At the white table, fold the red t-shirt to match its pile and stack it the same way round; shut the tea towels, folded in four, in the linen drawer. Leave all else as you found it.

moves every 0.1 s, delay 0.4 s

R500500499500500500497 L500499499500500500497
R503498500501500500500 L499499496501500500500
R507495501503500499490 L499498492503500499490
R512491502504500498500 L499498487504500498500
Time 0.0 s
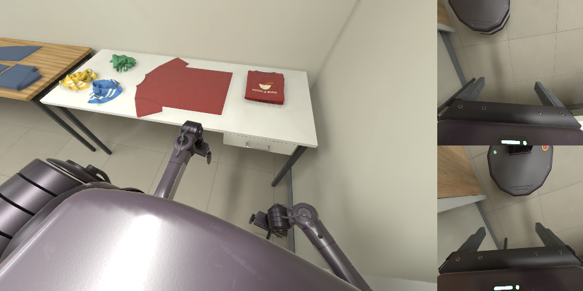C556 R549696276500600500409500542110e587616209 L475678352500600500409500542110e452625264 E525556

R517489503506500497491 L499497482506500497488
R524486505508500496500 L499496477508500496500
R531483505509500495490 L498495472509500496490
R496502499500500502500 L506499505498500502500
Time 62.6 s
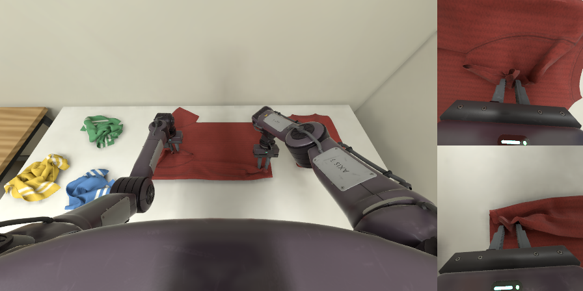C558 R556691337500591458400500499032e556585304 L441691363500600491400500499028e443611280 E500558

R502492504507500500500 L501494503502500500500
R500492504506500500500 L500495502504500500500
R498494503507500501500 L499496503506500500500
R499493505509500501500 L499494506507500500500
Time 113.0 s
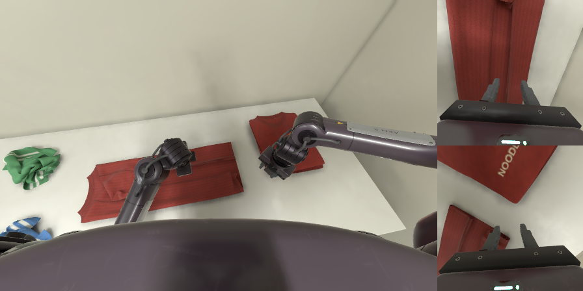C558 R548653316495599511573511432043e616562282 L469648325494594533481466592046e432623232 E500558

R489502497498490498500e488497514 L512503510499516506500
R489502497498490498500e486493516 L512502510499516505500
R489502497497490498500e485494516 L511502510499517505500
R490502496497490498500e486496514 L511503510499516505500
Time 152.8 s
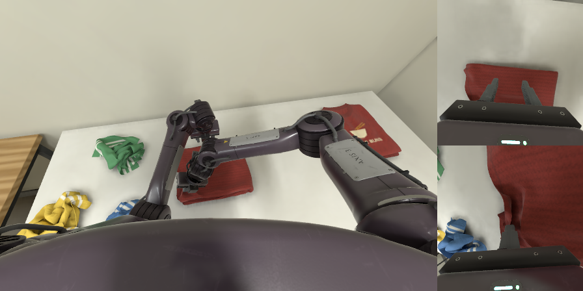C558 R463674303459591493590541516000e558578307 L484650352496597522598500517051e455618265 E500558

R500476498500500502500e506487505 L480499495499500500500
R503477498500500501500 L480499496
R504481499 L483500496
R503484499500500501500 L486500496
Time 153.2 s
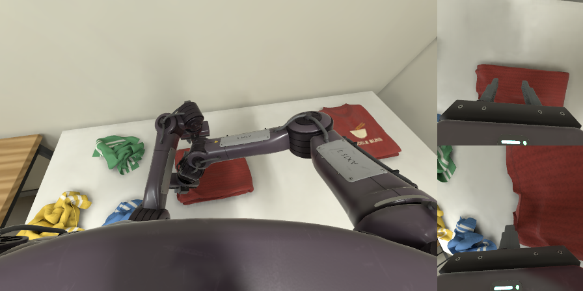C558 R455670302457590493589543516000e554578307 L475650351496598522598500517051e455619261 E500558

R502487499 L490499497
R502491499 L493498498
R501495499
hold
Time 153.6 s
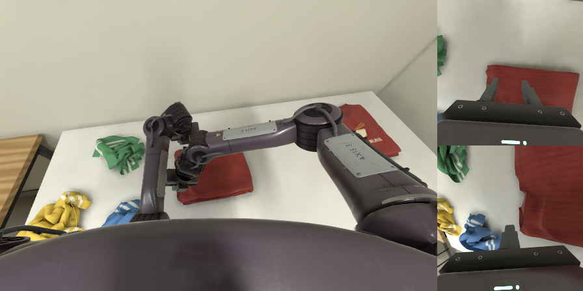C558 R456661301456589493588545516000e557573309 L466651349496598521598500517051e455620259 E500558

hold
hold
hold
hold
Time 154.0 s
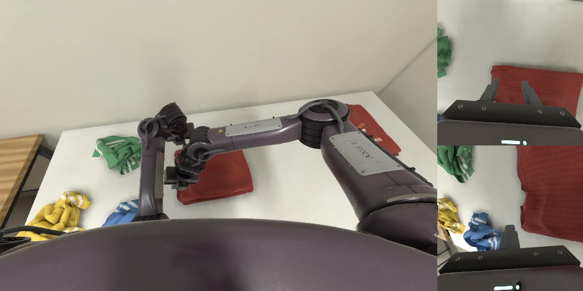C558 R456657301455589493588545515000e558572310 L463650349496598521598500517051e456620258 E500558

R502499499 L501499499
hold
R501500499
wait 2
R506498499500500499510 L505499499
R513498500501500498500 L510500500
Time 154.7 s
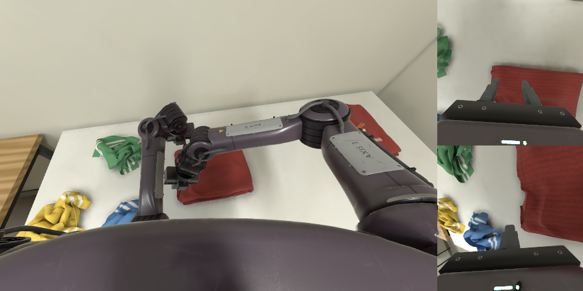C558 R457657301455589493588545515000e559571310 L463650349496598521598500517051e456620258 E500558

R520498501501500496500 L515500501
R526498501501500494518 L519499502500500500503
R532497503502500493500 L524500503
R537496503503500492508 L527500503500500500504
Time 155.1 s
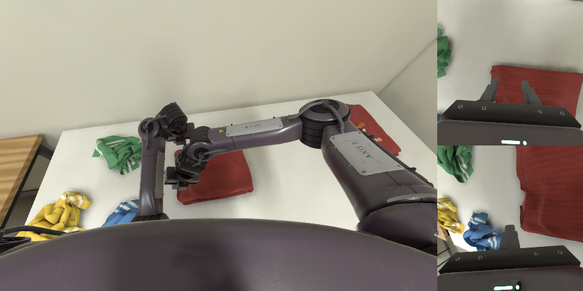C558 R458657301456589492588545516000e559571310 L464650349496598521598500517051e456620258 E500558

R539496503502500492500 L528500503
R539497503502501491509 L529500504500500500506
R540497503503501491500e515486500 L529500504
R539496503503500491509e515485500 L528500503
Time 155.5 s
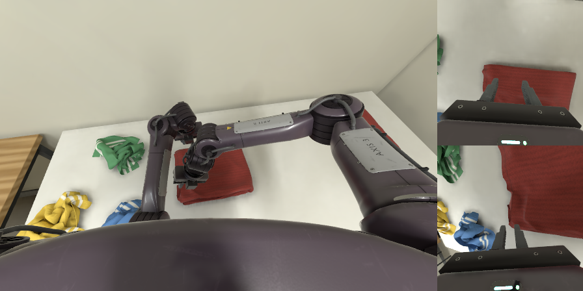C558 R468656303463593495591537516018e564568310 L472651350496598521598500518051e455620260 E500558

R539496503502500491500e515486499 L528500503
R539497503502500491509 L529500504500501499503
R539497503502500491500 L529499504
R537496503502500492506 L528499503
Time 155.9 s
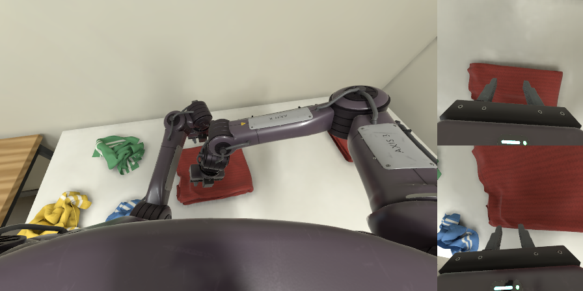C558 R485654304475597499595525517035e572562310 L484651352496598520598501518057e455618265 E500558

R533497502502500493500 L524500502501500500500
R526498501502500494500 L518500502e500494509
R514498500501500496500 L510499501e499497504
Le498500500
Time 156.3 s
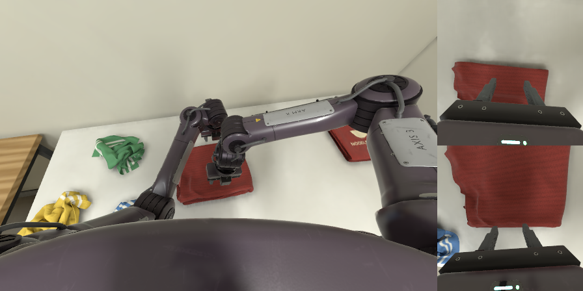C558 R503652306488599502598511517053e579556309 L497651354496598520599500517060e457615271 E500558

R499500499500500499503 L499500499500500499503
R503499499 L502500499
R509499500501500498500 L506499500500500500500
R508499500 L506499500
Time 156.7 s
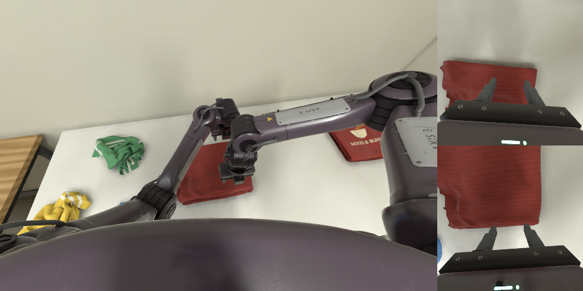C558 R514652307496600505598503517059e583554308 L505651356496598521599501517060e458613274 E500558

L502499499500500500503
hold
hold
hold
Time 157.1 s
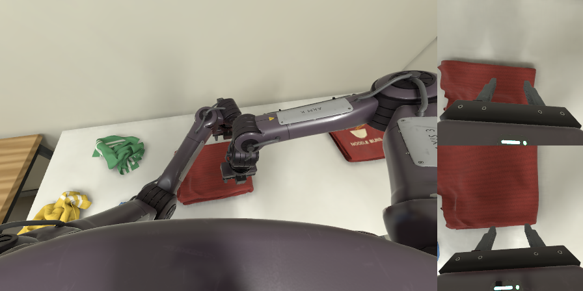C558 R516652307498600505598501517062e585553308 L507651356496598520599500517060e458613274 E500558

hold
hold
hold
hold
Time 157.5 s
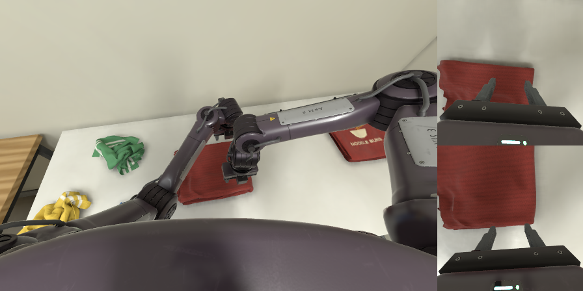C558 R517652307499600505598501517062e585553307 L507651356496598520599500517063e458613275 E500558

L498500499
hold
R499499499
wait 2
B501498500
R499500499 B503488500
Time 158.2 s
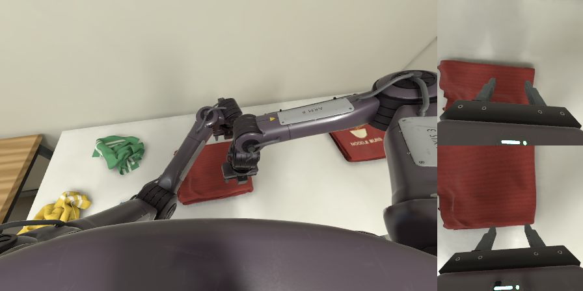C558 R517652307499600505598501517062e585553307 L507652356496598520599500517063e458613275 E500558

B505474500
B507464501
B508463500
B506471500
B503486500
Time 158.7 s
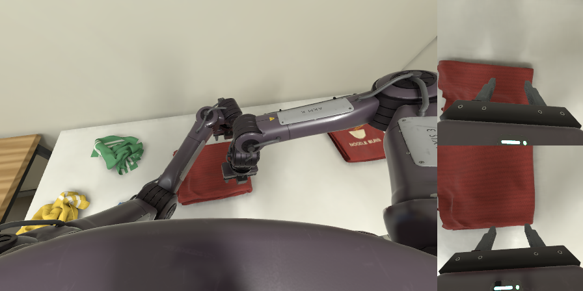C558 R518651308499600505598500517062e586553308 L508651356497598520599499517063e459613275 E500558

hold
hold
hold
hold
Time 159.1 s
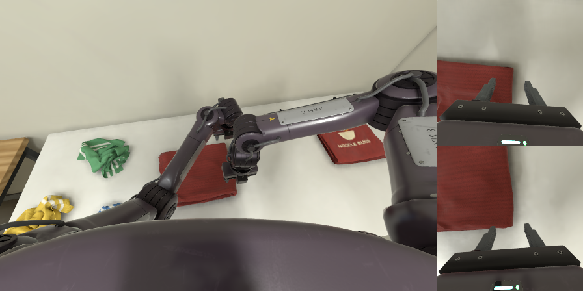C558 R515652307498600505598501517062e580553307 L506652356495598520599501517063e454613274 E500558

hold
hold
R500499499
hold
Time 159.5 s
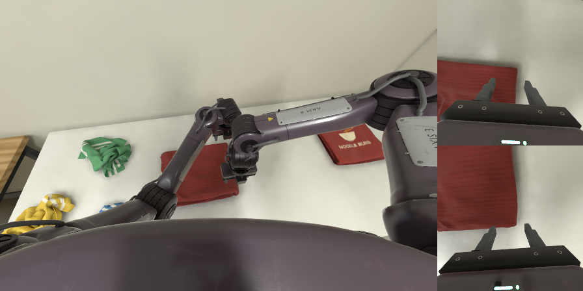C558 R517651307499600505598500518062e586553308 L507651356497598520599500517063e460613275 E500558

hold
R498502498 L498502499
R499506498499500500500 L499505498499500500500
R498509498 L499508498
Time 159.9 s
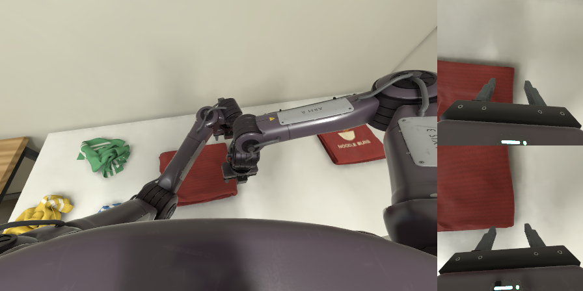C558 R516652307498600505598501517062e584553307 L507652356496598520599500517063e458613274 E500558

R496511497499500499500 L498511498498500499500
R494515496498500499500 L496515498497500499500
R493517496498500499500 L495518497497500499500
R494518496498500499500 L495518497498500499500
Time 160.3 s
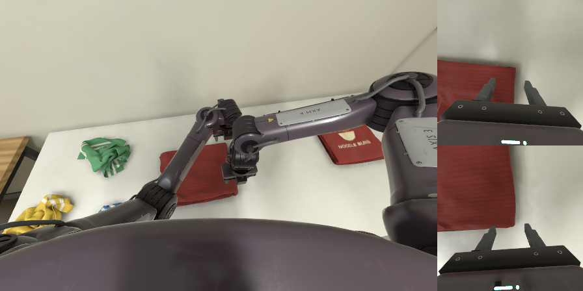C558 R516653307499600504598501517062e584554308 L507653356496598519599500517063e458613275 E500558

R496519497 L496518497498500499500
R497519497499501500500 L498519498
R498519498 L499519499
R500520499 L499519499
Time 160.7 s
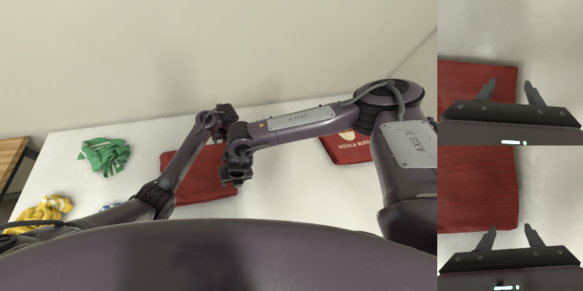C558 R514660306500600502598500517062e580558309 L505661355497599515598500517063e457613275 E500558

R500519499 L499518499
R499516499 L499516499
R499513499 L500513499500500500500
R500510499 L500509498
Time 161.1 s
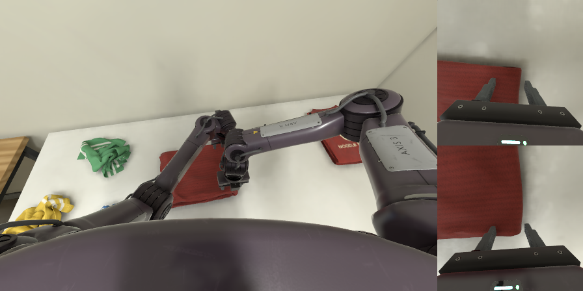C558 R513669305500600500599500517062e577564309 L505669355498599514598500517063e455613275 E500558

R500507499 L500506499
R500503499 L500503499
hold
hold
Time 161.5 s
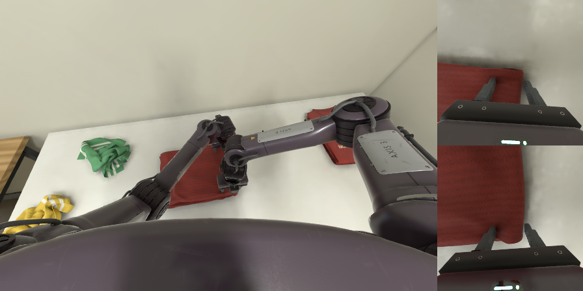C558 R513676305500600500599500517062e576568308 L505676355498599514599500517063e454612277 E500558

R500500499500500500495 L499500499500500500495
hold
hold
hold
hold
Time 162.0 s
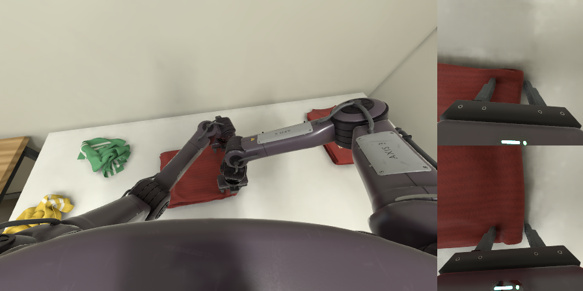C558 R513678306500600500599500517062e576569308 L505677355498599514599500517063e453612277 E500558

L500500499500500499497
hold
hold
R500500499500500499496 L500500499500500500497
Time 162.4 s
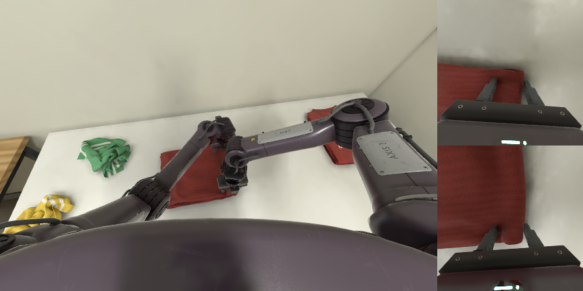C558 R513678305500600500599500517057e576569308 L505677355497599514599500517058e453612277 E500558

hold
hold
hold
hold
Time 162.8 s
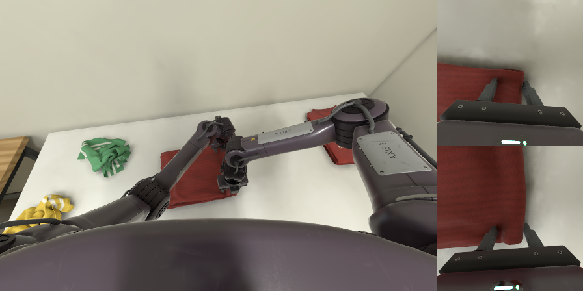C558 R513678305500600500599500517057e576569308 L504678355498599514599500517052e453612277 E500558

hold
hold
hold
hold
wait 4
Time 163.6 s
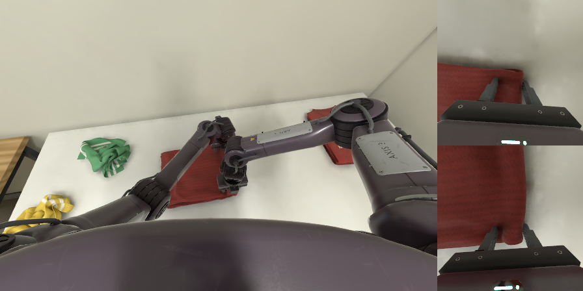C558 R513678305500600500599500517053e576569308 L505678355498599514599500517052e453612277 E500558

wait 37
R500500499500500500495 L500500499500500500496
hold
hold
hold
R500501500501500500496 L500499499500500499496
hold
L500500499
hold
hold
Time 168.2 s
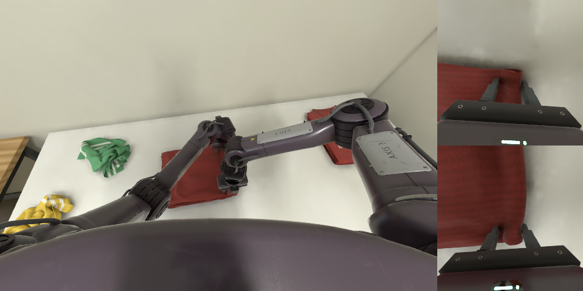C558 R513678305500600500599500517048e576569308 L505678355497599513599500517049e453612277 E500558

L500500499
R500500499
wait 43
R500500499500500500495 L500500499501500500495
hold
hold
hold
hold
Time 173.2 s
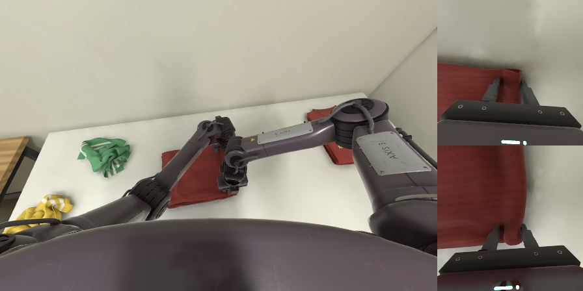C558 R513678305500600501599500517044e576569308 L505677355498599513599500517045e454612277 E500558

hold
R500501499500500499495 L500500499500500500495
hold
hold
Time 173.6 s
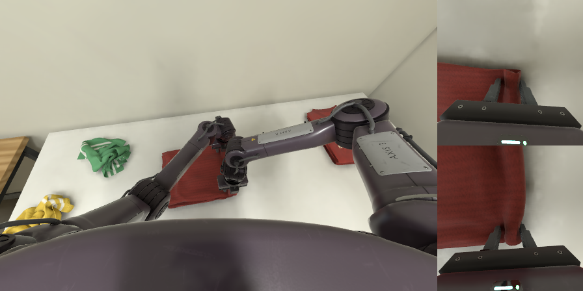C558 R513678305500600501599500517040e576569308 L505678355498599514599500517040e453612277 E500558

R501500499500500500496 L499500500500500499496
hold
R500500500500500500497 L500500499500500500497
hold
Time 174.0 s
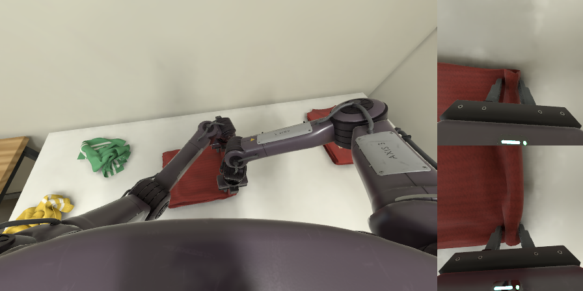C558 R513678305500600500599500517035e576569308 L505677355497599514599500517035e453612277 E500558

L500500499
R500501499500500499497 L500500499500500500497
hold
hold
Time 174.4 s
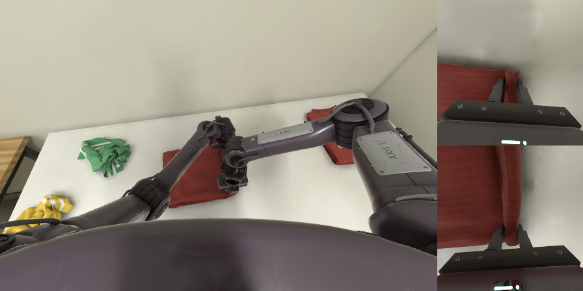C558 R513678306500600500599500517029e576569308 L505677355498599514599500517029e453612277 E500558

R500500499500500500495 L500500499500500500496
hold
hold
R501501499500499500495 L500500499500500499495
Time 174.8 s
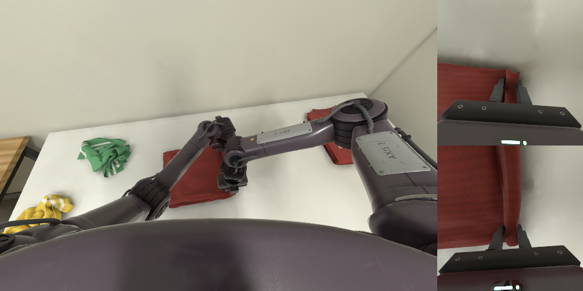C558 R513678306500600500599500517026e576569308 L505677355497599514599500517026e453612277 E500558

hold
hold
hold
R500501499500500500495 L499501499500500500495
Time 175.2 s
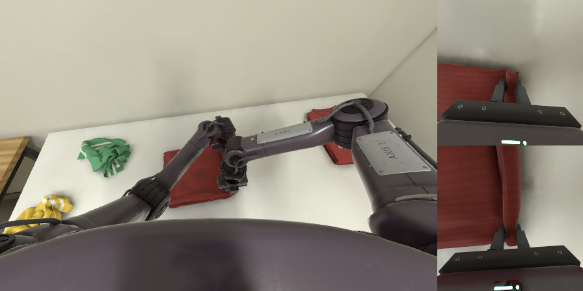C558 R513678306500600500599500517018e576569308 L505677355497599514599500517018e453612277 E500558

hold
R500501499500500499495 L499500499500500500496
hold
L499501500500500500497
R501501499500500500495 L499501500500500500496
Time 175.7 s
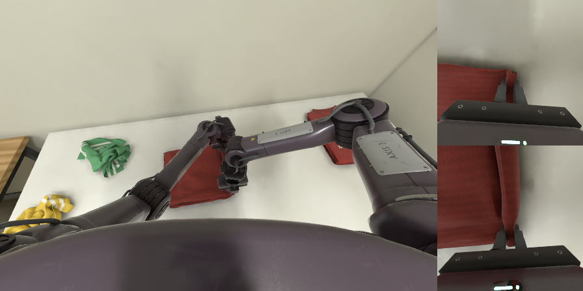C558 R513678306500600500598500517015e576569308 L505678355498599514599500517014e453612277 E500558

R501501499500500500495
hold
R500502499500500500495 L499501499500500500495
R500502499500500500495 L499501499500500500495
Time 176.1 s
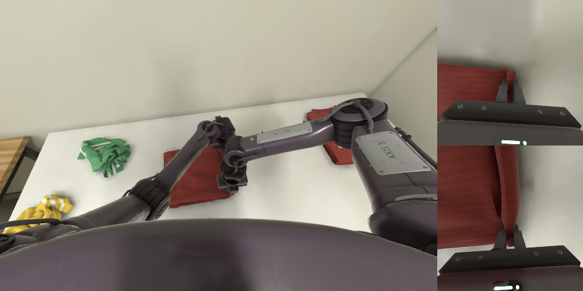C558 R513678306500600500599500517012e576569308 L505678355498599514599500517010e453612277 E500558

R500501498500500500495
R500501498500500499495
R500502499500500499495
R500502499500500500500
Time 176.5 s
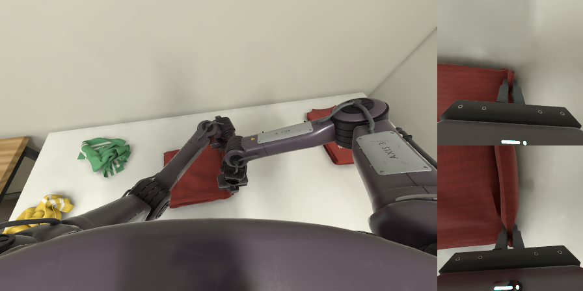C558 R513678306500600500599500517009e576569308 L505677355498599514599499517008e453612277 E500558

hold
hold
hold
hold
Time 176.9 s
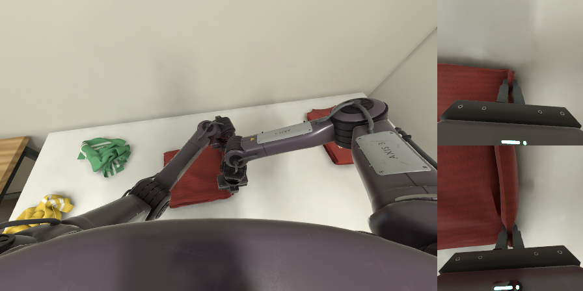C558 R513678306500600500599500517008e576569308 L505677355498599514599500517008e453612277 E500558

R500499498 L499498499
R500496498 L499495499501500500500
R499493499 L499492499
R499490499501500500500e499493502 L498489499
R499486498e499489503 L499486499501500500500
R499483498501500500500e502490502 L499483499
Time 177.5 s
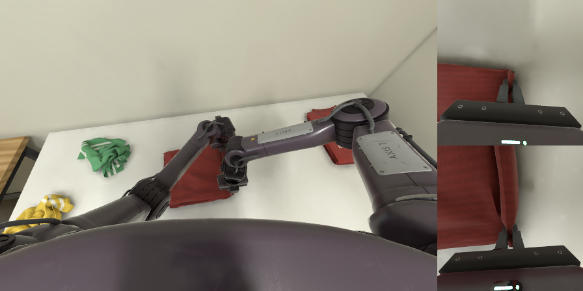C558 R513677306500600500599500517008e576569308 L505677355498599513599500517007e453612277 E500558

R499482499501500500500 L499482498501500501500
R499483499501500500500 L499483499501500501500
R499485499501500500500 L499485499501500500500
R499488499 L499487499501500500500
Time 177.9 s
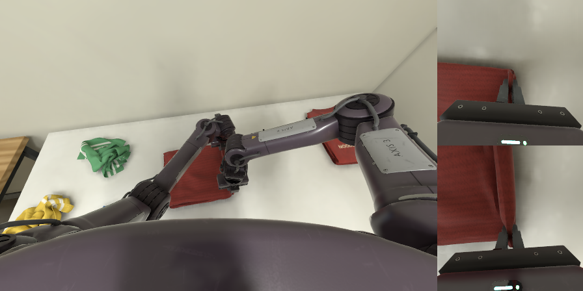C558 R513673305500600501599500517008e576566308 L504673355498599515599499517007e453613276 E500558

R499491499 L499490499
R499493499501500500500 L499493499
hold
hold
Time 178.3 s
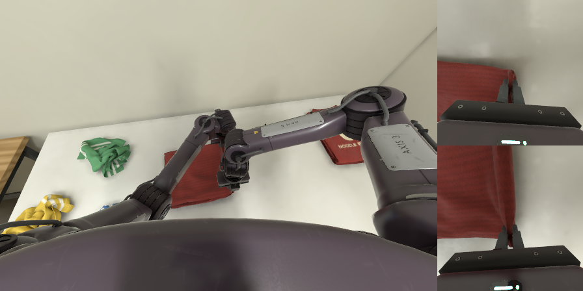C558 R513666305500600503599500517008e578562309 L504666355498599516599500517007e454614274 E500558

L500499499501500500500
hold
hold
hold
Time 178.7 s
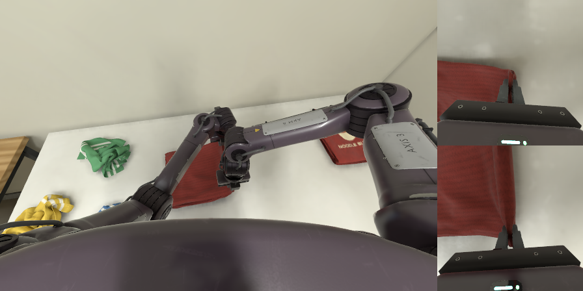C558 R512663305500600504598500517008e578561309 L504663355497599517599500517007e455614274 E500558

hold
R500499499
R501499499
L500499499
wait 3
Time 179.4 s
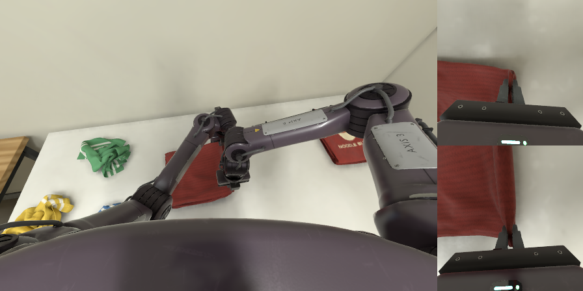C558 R512663305500600504598500517008e578561309 L504663355497598517599500517007e455614274 E500558

hold
Le501500499
hold
R499498499 L500498499
R499495499 L499495499
R499490499501500500500 L498490499501500500500
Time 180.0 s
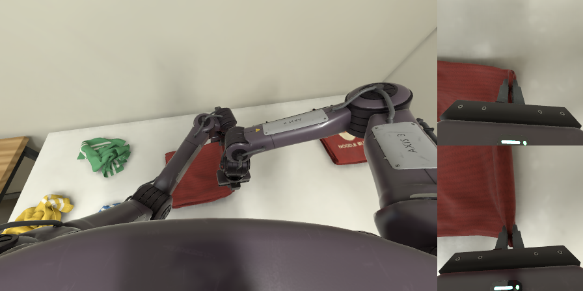C558 R513663305500600504598500517008e578561309 L504663355497598517599500517007e455614274 E500558

R499485499502500500500 L498485499502500500500
R498481498503500501500 L498481499
R498478498503500501500 L498477499502500501500
R497475499503500500500 L498474499503500501500
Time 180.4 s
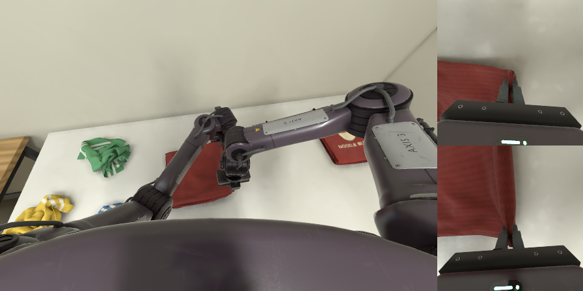C558 R513662305500600504598500517008e578560309 L504662355497598517599500517007e455614273 E500558

R497473499504500500500e497481502 L497474499503500500500
R497473499504500500500e497474502 L497474499503500500500e501500499
R497473499503500500500e496470501 L497473499503500501500e499499501
R497475499503500501500e495469500 L497474499503500501500e500499503
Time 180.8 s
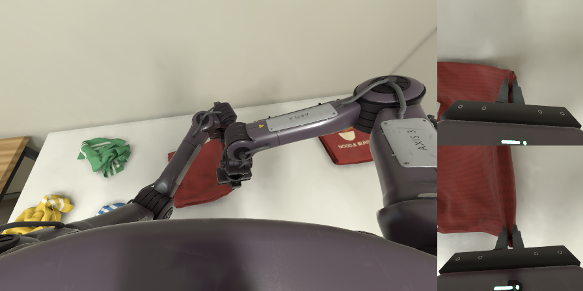C558 R512654305498600508598500517008e580556309 L503654355497598520599500517007e456615272 E500558

R498479499503500501500e496473499 L498478499e501498504
R499483498502500500500e498482498 L499483499502500500500e500498504
R499487499502500500500 L499487500e499498504
R499491499 L498491500
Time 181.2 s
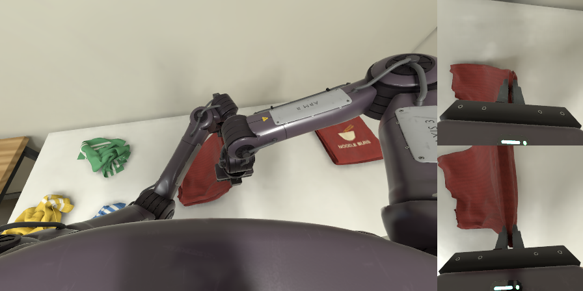C558 R511643305498599513598499517008e578546310 L502643355496597524599500517007e457615271 E500558

R499495499
hold
hold
R499498499 L500498498
